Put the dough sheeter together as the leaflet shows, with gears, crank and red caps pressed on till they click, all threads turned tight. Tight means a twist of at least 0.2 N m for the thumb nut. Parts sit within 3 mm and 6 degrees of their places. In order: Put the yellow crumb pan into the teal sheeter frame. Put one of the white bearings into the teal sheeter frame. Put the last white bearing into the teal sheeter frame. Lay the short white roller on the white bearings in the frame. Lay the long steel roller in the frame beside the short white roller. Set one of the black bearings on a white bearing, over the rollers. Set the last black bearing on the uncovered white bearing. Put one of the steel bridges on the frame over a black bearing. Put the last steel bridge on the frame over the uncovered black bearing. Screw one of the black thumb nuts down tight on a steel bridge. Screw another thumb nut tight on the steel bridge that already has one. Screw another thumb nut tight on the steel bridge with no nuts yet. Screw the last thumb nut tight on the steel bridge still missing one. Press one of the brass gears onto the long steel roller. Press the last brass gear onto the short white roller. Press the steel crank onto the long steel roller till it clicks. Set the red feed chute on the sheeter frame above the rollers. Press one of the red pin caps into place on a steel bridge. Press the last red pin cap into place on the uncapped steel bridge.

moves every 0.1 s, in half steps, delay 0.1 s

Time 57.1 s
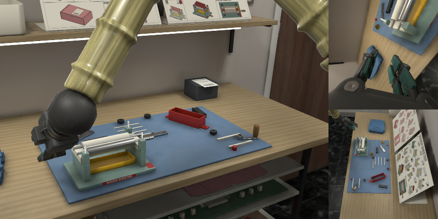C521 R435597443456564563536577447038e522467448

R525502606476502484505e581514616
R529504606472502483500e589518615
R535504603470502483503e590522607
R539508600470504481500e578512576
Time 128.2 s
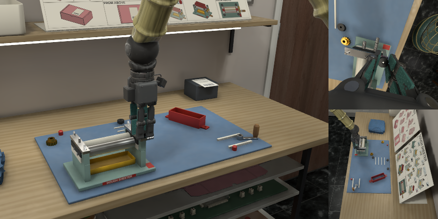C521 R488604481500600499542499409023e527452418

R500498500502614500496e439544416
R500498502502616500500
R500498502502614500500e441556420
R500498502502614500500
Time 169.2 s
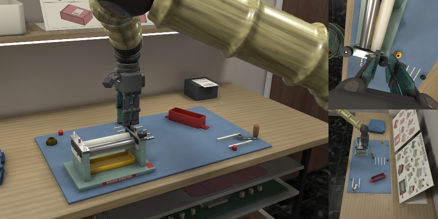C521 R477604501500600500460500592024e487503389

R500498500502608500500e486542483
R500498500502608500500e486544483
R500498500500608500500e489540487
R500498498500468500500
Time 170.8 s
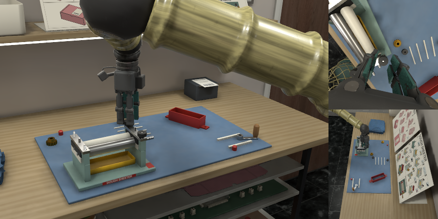C521 R477601501500600500524500597035e485508386

R497484545498460500504e503484548
R491502567498442500500e502486574
R488518578498430500507e501494588
R486530578500424500500e504498590
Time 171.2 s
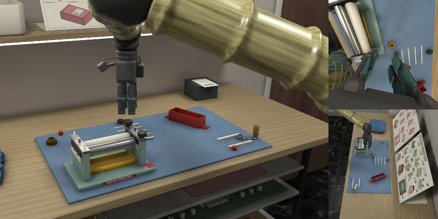C521 R476597510500600499496501600039e486505395

R488536576502422502504e507502586
R487538572502420504500e509504584
R487538570502420502503e510504579
R485540570504420502500e510510579
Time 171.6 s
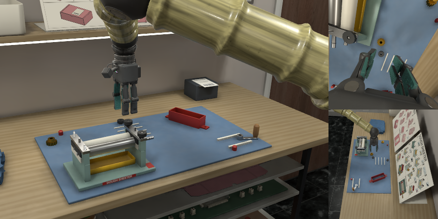C521 R472605526500600499442501582047e487506414

R487540570504422502503e512514577
R487542570504422504500e516514577
R487542570506422503500e518514577
R485540568506428501500e518520573
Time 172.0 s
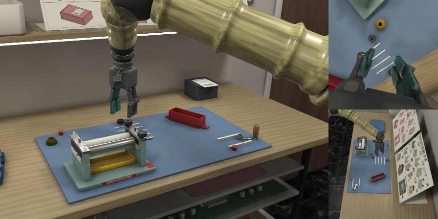C521 R469614542499600501407499536054e490508432

R487536564506436501500e517524569
R488532558506444501500
R491528549504454500500
R492520539500464498500
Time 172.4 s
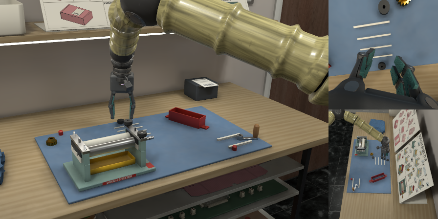C521 R466622556497600504401498488054e493513447

R493516529496474496500
R494514517494482497500
R497512506496490498500
R502504498498496500500
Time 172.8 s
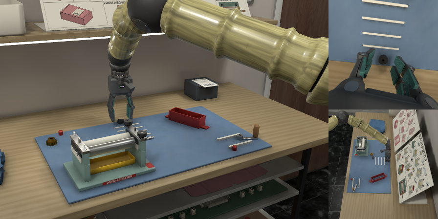C521 R464628564500600500406500467054e496518456

R503494492
R503488488502500500500
hold
R503492488502500500486
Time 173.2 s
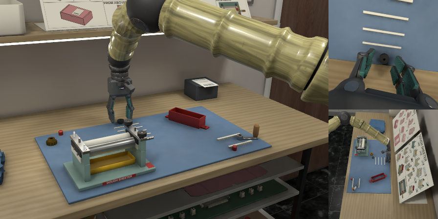C521 R464629565500600499406499465054e496516455

R501500490
R501506492
R501510494
R500512496
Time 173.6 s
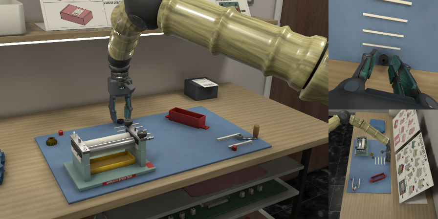C521 R464629564500600500406500465040e496514453

R500512498
hold
R498508498
R498508498
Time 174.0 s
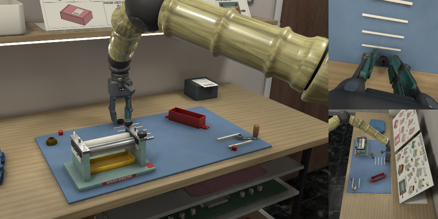C521 R464630564500600500406500465040e496516454

hold
R500504500498500500476
R500504500
hold
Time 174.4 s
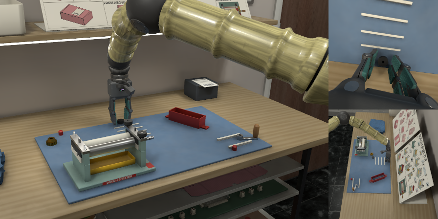C521 R464630564500600499406500465039e496518456

hold
hold
hold
hold
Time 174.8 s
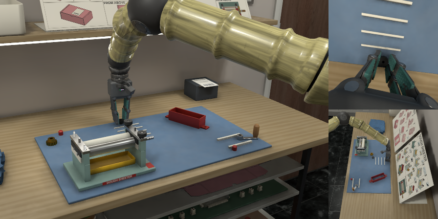C521 R464630564500600499406500465022e496519457

R500504500500500500490
hold
hold
hold
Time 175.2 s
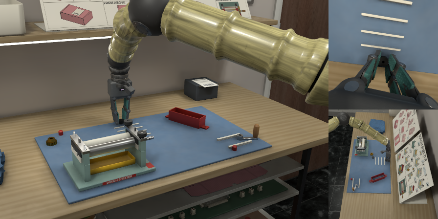C521 R464630564500600499406500465022e497520458

hold
R499490494502502502500
R501480488504506504500e495496486
R501476474506514503500
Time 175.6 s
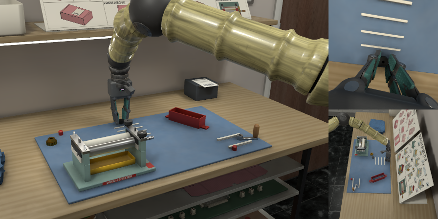C521 R464630564500600499406500466022e497520458

R500482462508522503500
R499482450506528503500
R498478444502532502500
R495472432498540500500
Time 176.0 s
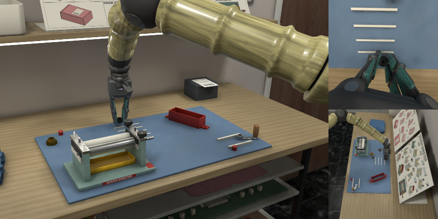C521 R464627558497600504402498480022e493513446

R491470418496552498500e479512454
R490468409494566499500e476518442
R488466403494574499500e475522438
R488468405494578499500e477522438
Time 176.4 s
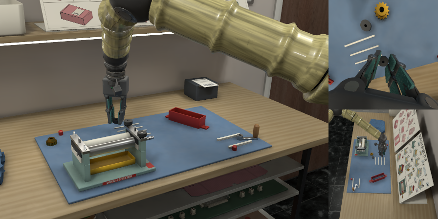C521 R462621542498600503402498518022e489508429

R489472411496580498500e480524440
R487476415496580498500e484520441
R486480421496580498500e487518437
R486482429496580500500e491514431
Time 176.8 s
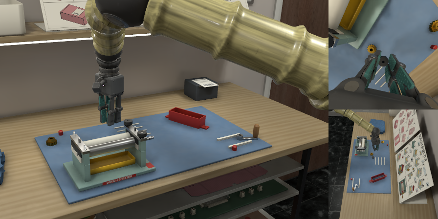C521 R460613523499600501423498564022e485509410

R487484431496580500500e494510422
R488476421498580498500e499504414
R491466411500580498500e502504409
R492464406500580500500e504508409
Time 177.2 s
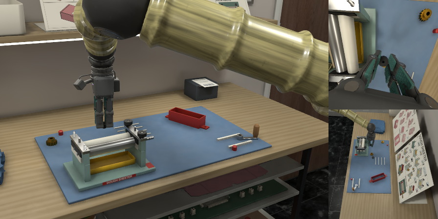C521 R458609507500600499473500596022e484511393

R490466409500580500500e507508413
R486470409500580500500e511508412
R487476411498580498500e516510408
R488474407498576498500e520510407
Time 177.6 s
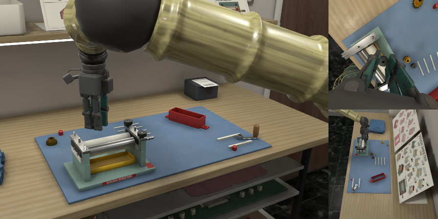C521 R455601487499600500531500595022e486512372

R490472405500568500500e523508413
R491480418500558500500e522508423
R493494438500544500500e516510446
R494512464498528500500e509512467
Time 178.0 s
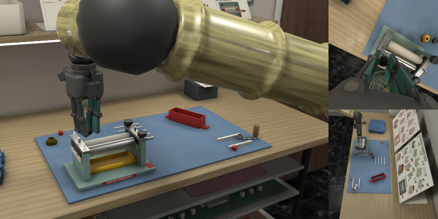C521 R453596466500600500578500562022e491514354

R496522482498516500500
R499516494
hold
R502500500
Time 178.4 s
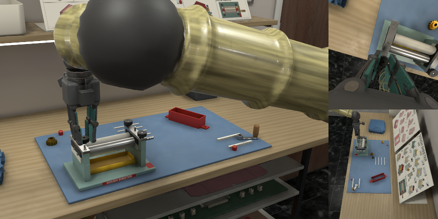C521 R452599461500600499586501550022e492517350

hold
hold
R500502500
R502506500
R502508498
